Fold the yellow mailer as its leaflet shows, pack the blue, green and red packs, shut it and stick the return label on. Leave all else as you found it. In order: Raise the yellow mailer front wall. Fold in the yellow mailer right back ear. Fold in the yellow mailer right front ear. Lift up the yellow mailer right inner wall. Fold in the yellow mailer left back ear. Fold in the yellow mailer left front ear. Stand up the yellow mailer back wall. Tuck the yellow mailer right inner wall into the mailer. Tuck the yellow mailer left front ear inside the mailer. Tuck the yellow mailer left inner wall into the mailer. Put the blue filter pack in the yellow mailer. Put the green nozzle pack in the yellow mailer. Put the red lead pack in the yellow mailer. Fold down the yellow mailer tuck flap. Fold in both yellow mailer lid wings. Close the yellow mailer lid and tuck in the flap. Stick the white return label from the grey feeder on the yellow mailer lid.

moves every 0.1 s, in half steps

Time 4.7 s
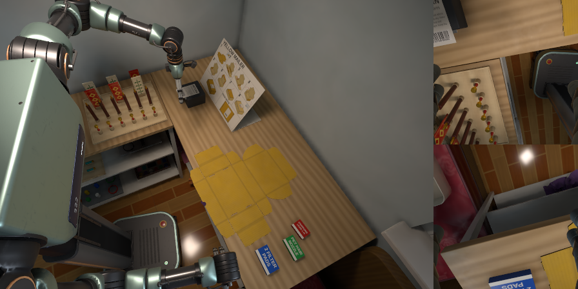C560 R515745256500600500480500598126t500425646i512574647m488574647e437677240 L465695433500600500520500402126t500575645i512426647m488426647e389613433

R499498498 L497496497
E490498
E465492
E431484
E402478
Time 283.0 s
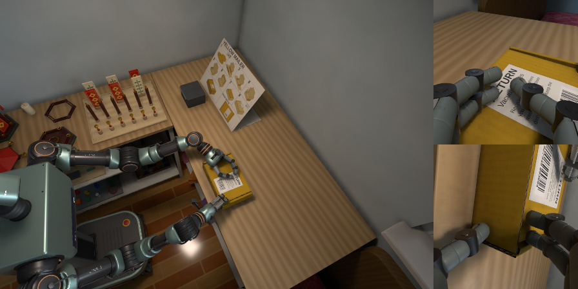C560 R515758322558558557541419541036t500474645i512528646m488528646e421772269 L527749354575530441437505422009t500513646i512488647m488486647e408748368

Ri500495499 L501508492m500505499
R502512501 L504508476m500505498
L509506463
R502514501 L512506460
L512504460
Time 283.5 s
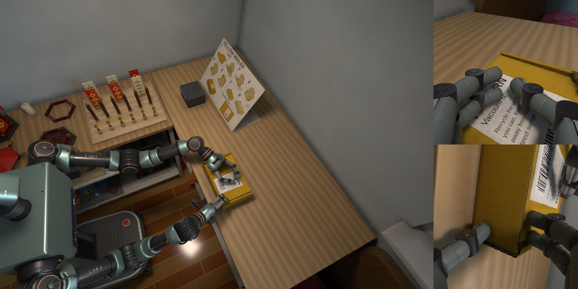C560 R515758322558558557541419541036t500475645i512528646m488529646e421772269 L529749347575531441437505423007t500513646i512488647m488490645e409747365

L512504460
R501514503 L500504464
R501516503m500494499 L480504472m500500501
L464504481m500499501
L459504484
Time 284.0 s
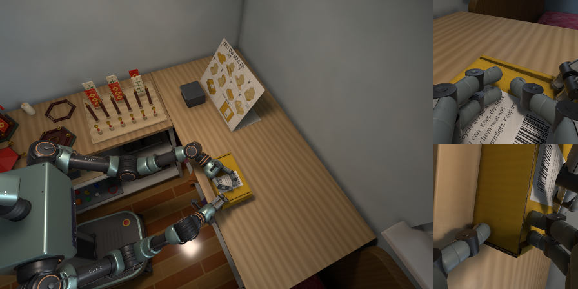C560 R515758322558558557541418541036t500475644i512529646m488529646e421772269 L525750340575531441437505422008t500513646i512488647m488488647e408752359

L466504494
L473504516
R502516501 L482504534
L484502539
L484502539
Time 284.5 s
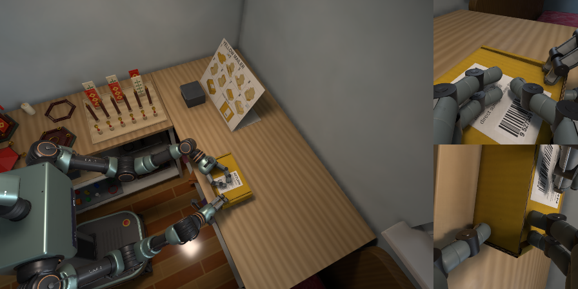C560 R515758322558558557541418541036t500476644i512529646m488529646e421773269 L519750345575531441437504423007t500513646i512488647m488490646e403758361

L484502539m500499501
L478504526
L468504506m500498501
L462504489
L460504482m500500499
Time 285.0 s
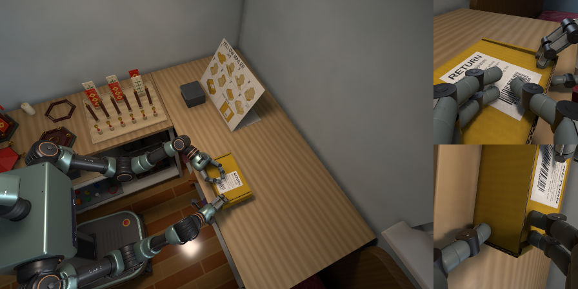C560 R515758322558558557541418541036t500476644i512529646m488530646e421773269 L513750348575531441437505422009t500513646i512488647m488487648e399763363

L470504477
L493504470
L513504464m500502499
L518502462m500502499
L518504462
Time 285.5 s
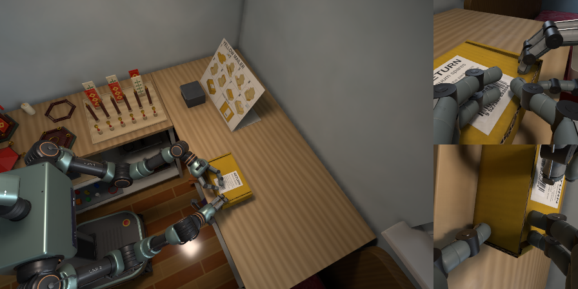C560 R515758322558558557541418541036t500476644i512529646m488530646e421773269 L511750340575531441437505422008t500513646i512488647m488488646e398766356

L518502462
L512502470m500501500
L508502484
hold
Lm500500501
L500502500
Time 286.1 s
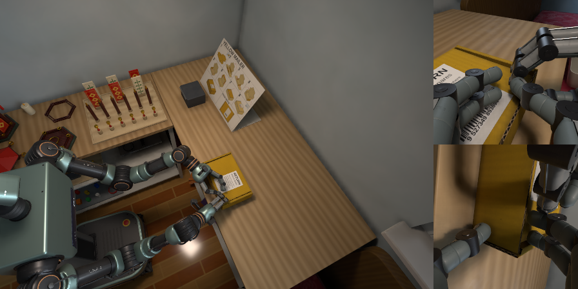C560 R515758322558558557541418541036t500476644i512529646m488530646e421773269 L513750335575531441437505423008t500513646i512488647m488489646e399764352

R500498500t500501500i500496500m500496500 L499484502t500509499i500492499m500491501
R498464495t500499500i500499500m500499500 L500452506t500518500i500483500m500480501
R490440480t500498500i500502500m500502500 L498428518t500518500i500482500m500480500
R477430458500502500500t500497500i500504500 L489426532t500511500m500487500
R466442439t500495500i500502500m500502500 L485440550
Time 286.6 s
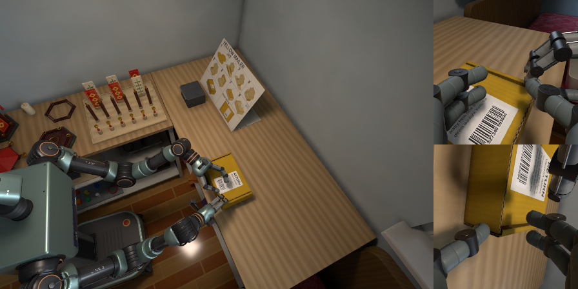C560 R513749318558559556542419541038t500474644i512530646m488530646e425770268 L513739339574531441437504423042t500531646i512472647m488470647e403760355

R461450425t500495501 L484452569m500499500
R467466438t500496501 L482462583
R483484471 L480470595502500501500
R494494494 L478476605
Rt500499500 L476480610
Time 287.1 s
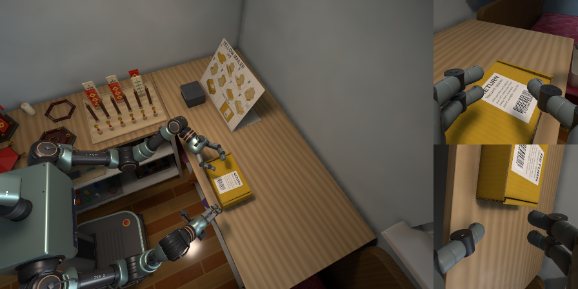C560 R507742306558559556543419541044t500469645i512530646m488530646e428771258 L509729362574532441437505423045t500531645i512469647m488469647e403755375

L480486586
L491492539
hold
hold
hold
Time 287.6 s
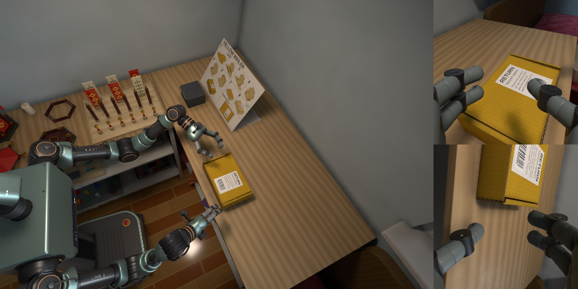C560 R507742306558559556543419541045t500469645i512530646m488530646e428771258 L507727373574532441437505423045t500531645i512469647m488469647e401752383

hold
hold
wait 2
R499498497
hold
hold
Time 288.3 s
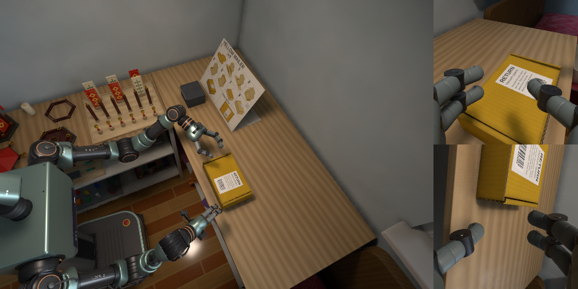C560 R507742306558559556543419541045t500469645i512530646m488530646e428771258 L507727373574532441437505423045t500531645i512469647m488469647e401752383

hold
hold
hold
hold
hold
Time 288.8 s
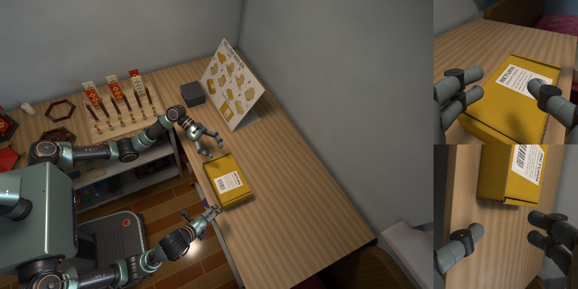C560 R507742306558559556543419541045t500469645i512530646m488530646e428771258 L507727373574532441437505423045t500531645i512469647m488469647e401752383

hold
hold
hold
hold
hold
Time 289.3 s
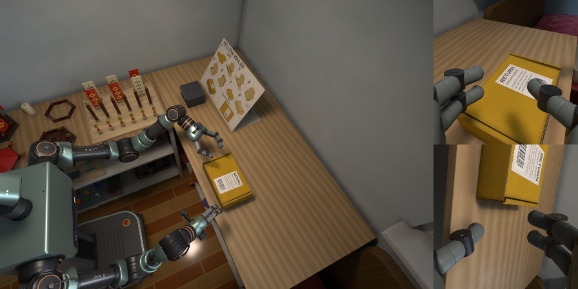C560 R507742306558559556543419541045t500469645i512530646m488530646e428771258 L507727373574532441437505423045t500531645i512469647m488469647e401752383

done
